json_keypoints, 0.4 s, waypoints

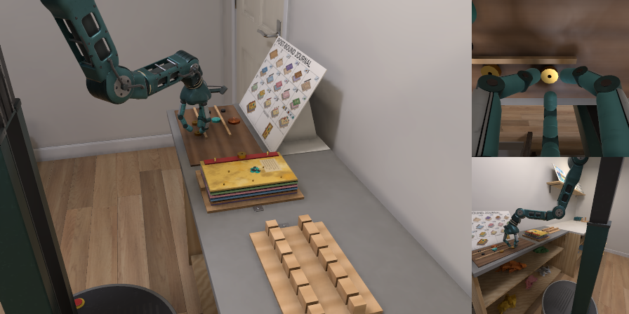R 395 293 41, 0 0 -100, -51 -86 0, 29, tips 0 -23 153, 20 11 152, -20 11 152. Base. Camera 212 -948 630, 21 84 -49, 97 -25 0
{"arm": {"points": [394.5, 292.4, 161.2, 407.0, 314.0, 41.3, 382.0, 271.5, 41.2], "thumb": [0.0, -23.1, 152.6], "index": [19.9, 11.5, 152.4], "middle": [-19.7, 11.4, 152.4]}, "base": [0.0, 0.0, 0.000]}

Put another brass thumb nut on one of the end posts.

{"arm": {"points": [393.8, 290.8, 143.9, 406.4, 312.5, 24.0, 381.5, 270.1, 23.8], "thumb": [0.0, -22.7, 152.2], "index": [20.3, 11.8, 152.3], "middle": [-20.1, 11.3, 152.6]}}
